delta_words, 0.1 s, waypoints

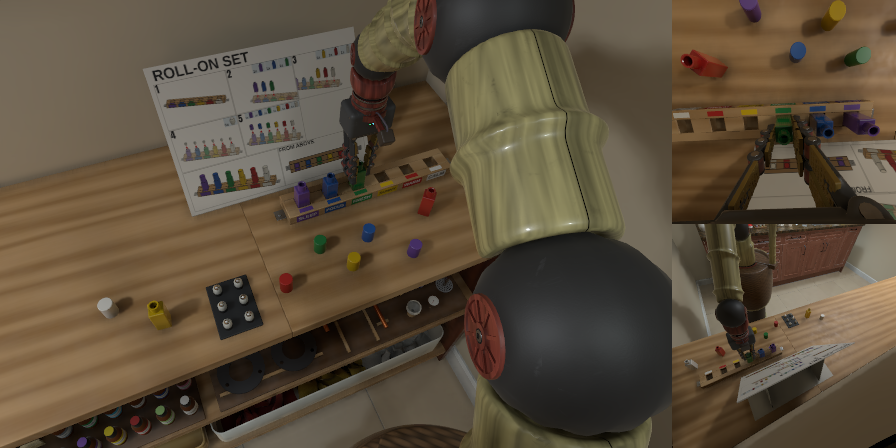R 90 719 645, -1 100 0, -92 -1 -40, 25. Base. Camera 796, 5 82 57, 100 -6 0

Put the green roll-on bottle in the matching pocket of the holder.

R down 12 tipaway 0 close 10 B500500500
